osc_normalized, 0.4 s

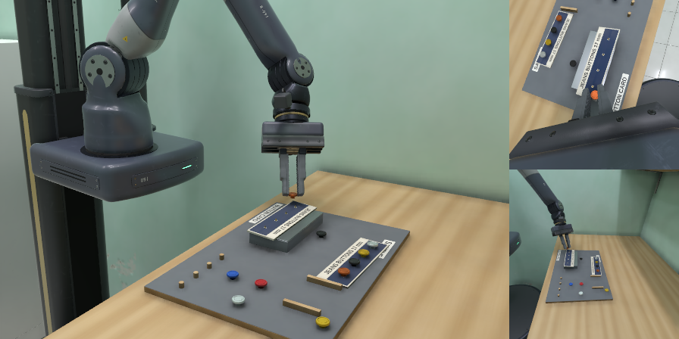R 479 51 63, 34 -42 -84, -77 -63 1, 15. Camera 934 -668 355, -58 76 -29, 80 61 2

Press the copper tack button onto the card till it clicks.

[0.077, -0.067, -0.017, 0.000, 0.000, 0.000, 0.99]
